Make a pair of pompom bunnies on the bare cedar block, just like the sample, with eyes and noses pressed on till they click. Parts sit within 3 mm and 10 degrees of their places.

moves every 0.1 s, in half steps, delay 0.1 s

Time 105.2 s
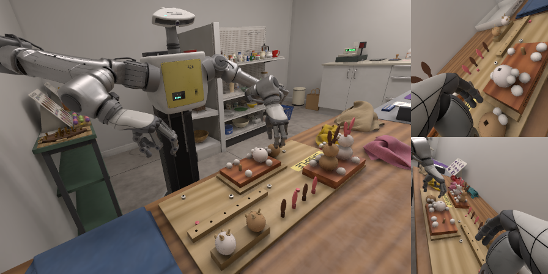C523 R462558372522596515596481480064t512511634i526591635m507591636r489543571e353487408 L562588436500600501486499599067t512491634i526407635m506408635r489457572e597563537

hold
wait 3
R502498504
hold
R502498504
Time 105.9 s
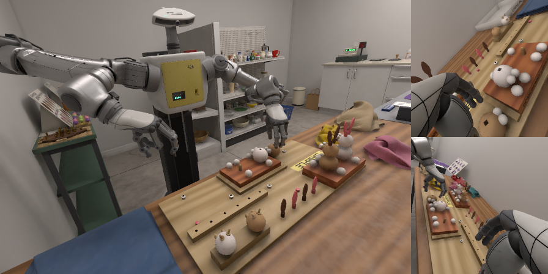C523 R462558373522597515596482480064t512511634i526591635m507591636r489543571e353487407 L562588436500600501486499599067t512491634i526407635m506408635r489457572e597563537

hold
hold
L501506503
L501516503
L501526503
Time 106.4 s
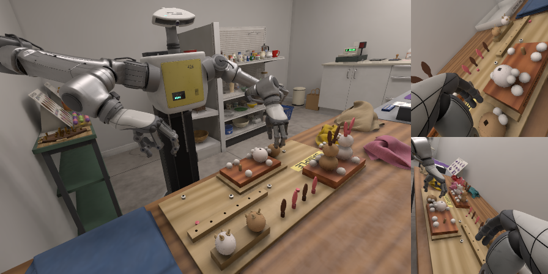C523 R463558373522597515596482480064t512511634i526591635m507591636r489543571e354487407 L562589436500600501486499599067t512491634i526407635m506408635r489457572e596564537

L501534503497500501500
L501534503
L501528503t500497500i500502500m500502500
L499518502t501494500i500505500m500505500
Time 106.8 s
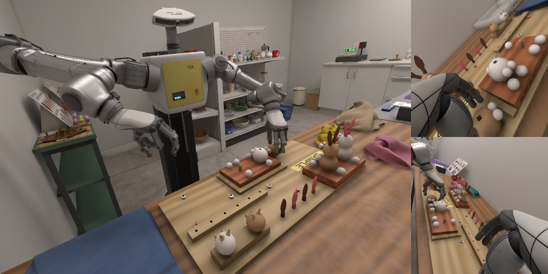C523 R463558373522597515596482480064t512511634i526591635m507591636r489543571e354487407 L562596436500600500486500599067t512491634i526407635m506408635r489457572e594568540

L499510502i500505500
Lt501496500i500505500m500505500
Lt501496500i500505500m500505500
Li500505500m500505500
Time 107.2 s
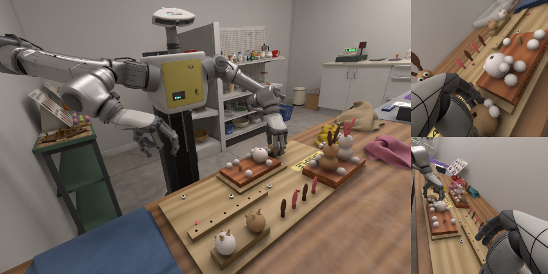C523 R463558373522597515596482480064t512511634i526591635m507591636r489543571e354487407 L562599436500600500486500599056t513485634i526413635m506413635r489457572e593569540

Lt501496500i500505500m501505500
Lt500499500i500501500m501501500
L501498503t500494499i500502499m500502499r500500498
L501494503t501489499i499504500m500504499r500500497
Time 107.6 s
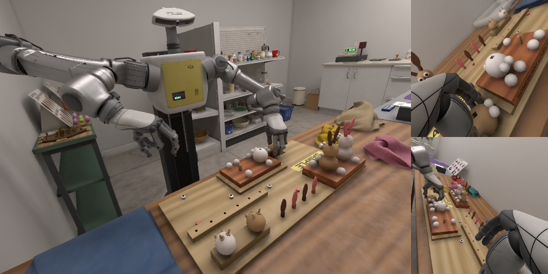C523 R463558373522597515596482480064t512511634i526591635m507591636r489543571e354487407 L562598436500600500486500599052t513484634i526417636m507416636r489457572e593569540

L501486503500502500500t501490499i499504500r500500497
L499472502500504500500t501489499i499506500m500506499r500500497
L497456498500508500500t501490499r500500497
L492436494500516500500t501490499r500500497
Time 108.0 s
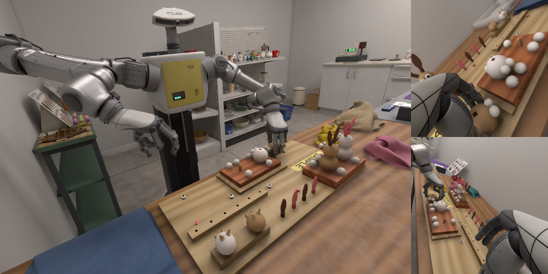C523 R463558373522597515596482480064t512511634i526591635m507591636r489543571e354487407 L562595436500600500488500599050t513483634i526417636m507417635r489456567e595566539

L487424491500524500500t501489499r500500497
L481422485500530500500
L473428479500534500500t501489499r500499497
L464438471500536500500
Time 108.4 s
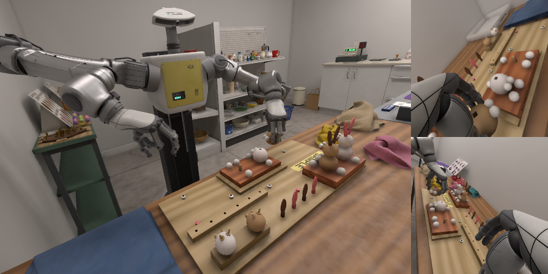C523 R463558373522597515596482480064t512511634i526591635m507591636r489543571e354487407 L560581433500600500504500600049t513483634i526417636m507417635r489456564e599557534

L457452467500536500500
L452466461499536502500t501489499r500499498
L449478458499536502500
L447486457500534500500
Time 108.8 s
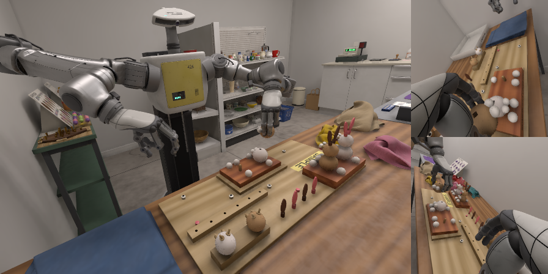C523 R463558373522597515596482480064t512511634i526591635m507591636r489543571e354487407 L549571425500600500533500594049t513483634i526417636m507417635r489455561e600549518

L445492456500534500500t501489499i500505499r500499499
L445498456499536502500
L445502456499536502500
L447508457499536502500
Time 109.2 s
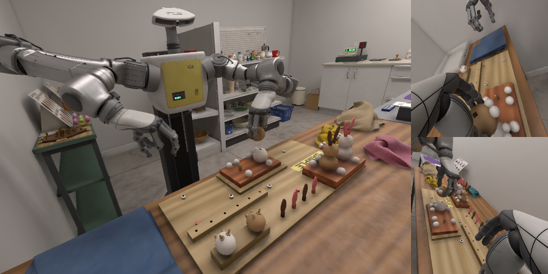C523 R463558373522597515596482480064t512511634i526591635m507591636r489543571e354487407 L539570416501600500554500584049t513483634i526417636m507417635r489454560e597547507

L450512459499534502500
L457518464499534502500
L461524469497536501500
L466532475498536499500
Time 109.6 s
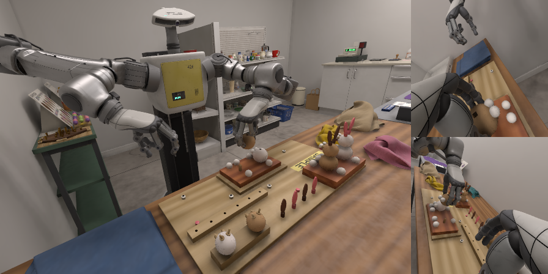C523 R462558373522597515596482480064t512511634i526591635m507591636r489543571e353487407 L527573406500600500576500564049t513483634i526417635m507417635r489454560e589547492

L473532479498534499500
L482532488499528502500
L490530493499520502500
L497522498500512500500
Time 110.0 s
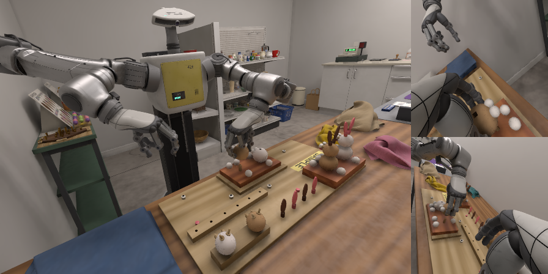C523 R462558373522597515596482480064t512511634i526591635m507591636r489543571e353487407 L522581401500600500589500545049t513483634i526417635m507417635r489454560e584549486

L499512502500506500500
hold
L501500503
hold
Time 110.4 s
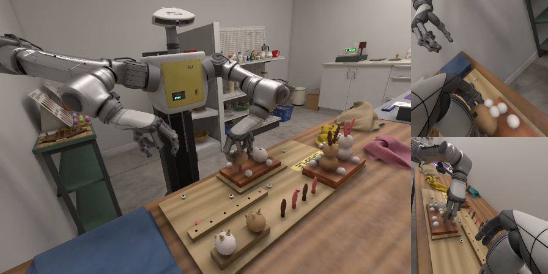C523 R463558373522597515596482480064t512511634i526591635m507591636r489543571e353487407 L522584401500600500591500541049t513483634i526417635m507417635r489454560e584549485

hold
hold
hold
hold
L501498506
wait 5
L502500501501498498500
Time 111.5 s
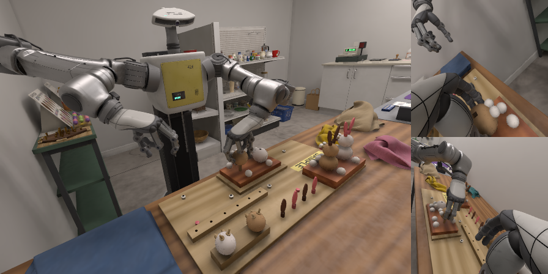C523 R463558373522597515596482480064t512511634i526591635m507591636r489543571e353487407 L522584401500600500591500541049t513483634i526417635m507417635r489454560e584549486

L502500501503498499500
L501502503
L501504503
L501508503
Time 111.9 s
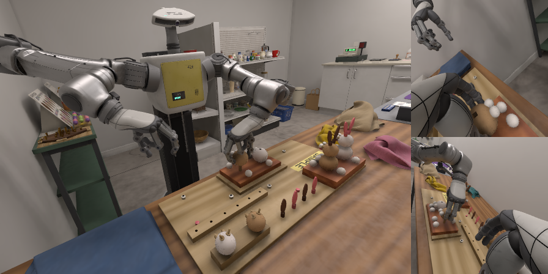C523 R462558373522597515596482480064t512511634i526591635m507591636r489543571e353487407 L522584401500600501591500542049t513483634i526417635m507417635r489454560e584549485

L501508503
L501506503
L501502503
L501500503
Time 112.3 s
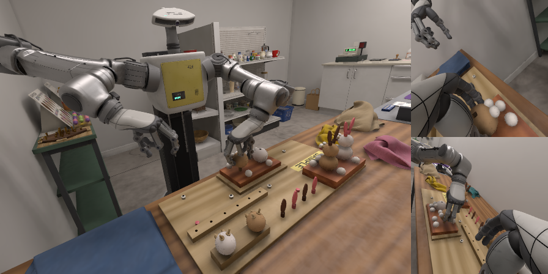C523 R463558373522597515596482480064t512511634i526591635m507591636r489543571e353487407 L522586401500600501591500542049t513483634i526417635m507417635r489454560e583550486

hold
hold
R511508498497496501500i499498500m500498500e521496483 L501502503
R526518491495492504500t500499500i499500500m500499500 L501504503
R548528479493488507500t500504499i500498500m500498499r500500499 L501510503501500498500
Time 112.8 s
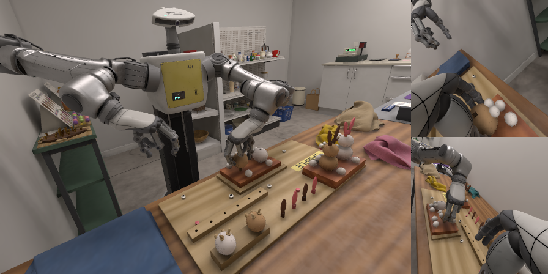C523 R464560372521597514597482482063t512511634i526590635m507590636r489543571e357486405 L522587401500600501591499542049t513483634i526417635m507417635r489454560e583551486

R567536468493488507500t500500499m500498500r500500501 L501514503
R580534460491488506500t500502500i500498500r500500501 L501516503
R588528455491488506500t500504500i500497500m500497500r500501500 L501512503500498500500t502492499i499504499m499504499
R591524455491488506500t500502500i500499500m499500500r500501500e602522445 L501508503t501497500i500501500m500501500
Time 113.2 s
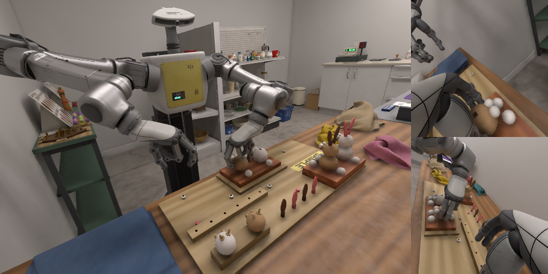C523 R478567364515598511599486492059t512513634i526588635m507588635r489543572e374490392 L522590401501600502591498542049t513483634i526417635m507417635r489454560e583552486

R593520454491490506500m500501500r499500500e607522451 Lt500501500i500499500m500499500
R593518454491490506500i500501500m500501500r500499500e607528459 L501500503
R592520453492490504500e611534464 Lt500501500i500499500m500499500
R592524453492490504500 L501490503t500501500i500499500m500499500
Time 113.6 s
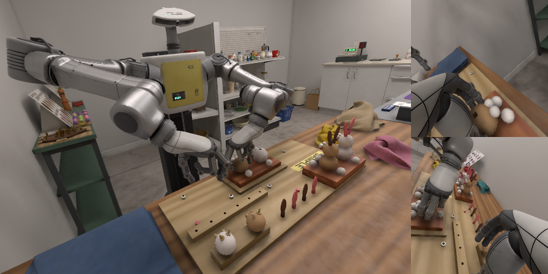C523 R498572353509599508600491501057t513514634i526587635m507588635r489543571e397496383 L522591401501600502590498543052t513484634i526416635m507416635r489454560e582553486

R591524455491490506500 L501482503t500503500i500497500m500497500
R583530459490488508500 L501468503t499505500i500494500m500494500r500501503
R575532464490486508500 L501456503r500503506
R553530475493488507500 L506452509499494502500i499497500r500503507
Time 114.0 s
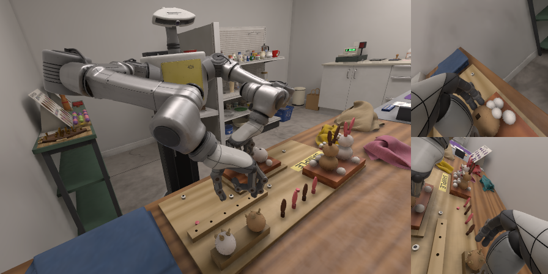C523 R514578344504600504599495509057t513514634i526588635m507588635r489543571e414503380 L522588401501600502590498543059t512487634i526412635m507412636r489454561e583551486

R532524485494492506500 L515458517498486503500r500501506
R513510494 L529466532496476507500r500500505
L545472544496470507500
L559482556496470507500r500500502
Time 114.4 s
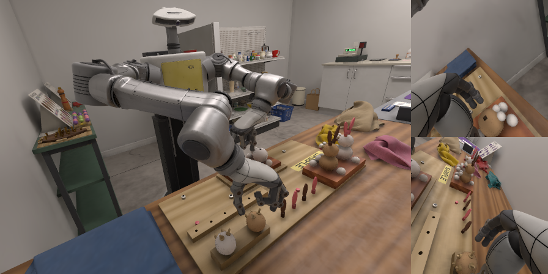C523 R522583339500600501599500516057t513514634i526588635m507588635r489543571e427510380 L526579404498600500586501552064t512489634i525409635m507409635r489457569e588549491

L570490564497470508500
L575494567496472509500
L577498568497474508500
L576500570500476507500
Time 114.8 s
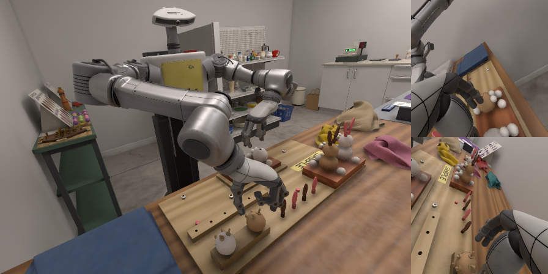C523 R522583340500600500599500516057t513514634i526588635m507588635r489543571e427510380 L542576418492600495570509571064t512489634i525409635m507409635r489457571e599551517

L576500570500476507500
L576498570500476507500
L576498570500476507500
L577496568499476509500
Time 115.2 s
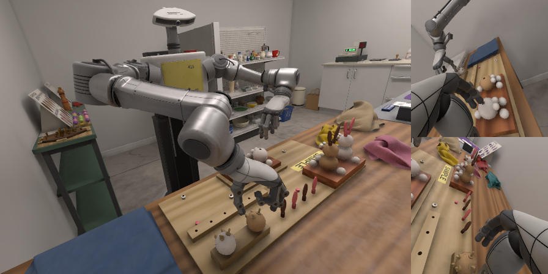C523 R522583340500600500599500515057t513514634i526588635m507588635r489543571e427510380 L558576433488599492555513582064t512489634i525409635m507409635r489457571e603549541

L575496567499476509500
L571494567502474508500e497478594
L569492563501472510500
L558490553501470510500
